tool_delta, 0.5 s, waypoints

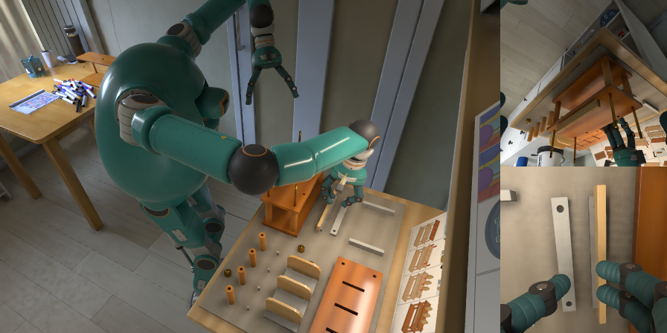R 214 678 618, -10 99 6, -88 -11 47, 21, tips 0 -20 145, 12 19 146, -12 18 146. L 43 503 900, 10 87 -49, 99 -3 16, 126, tips 0 75 145, 12 -74 147, -12 -74 147. Base. Camera 753, -3 66 75, 100 5 0

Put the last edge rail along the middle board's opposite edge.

R501519543500500499501t500500501i500500500m500500500 L500500500500500500500 B500500500
